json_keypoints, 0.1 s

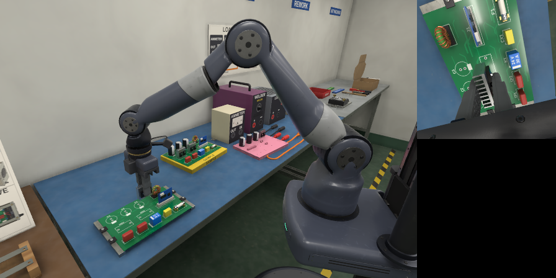R 598 78 107, 0 0 -100, -85 53 0, 18. Base. Camera 285 620 540, 19 -89 -41, -98 -21 1
{"arm": {"points": [597.8, 78.1, 226.7, 614.1, 67.7, 106.8, 581.9, 87.8, 106.7]}, "base": [0.0, 0.0, 0.000]}

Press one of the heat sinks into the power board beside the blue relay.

{"arm": {"points": [603.1, 85.5, 193.7, 612.2, 80.3, 73.7, 595.2, 90.9, 73.6]}, "base": [-0.1, -0.1, 0.000]}
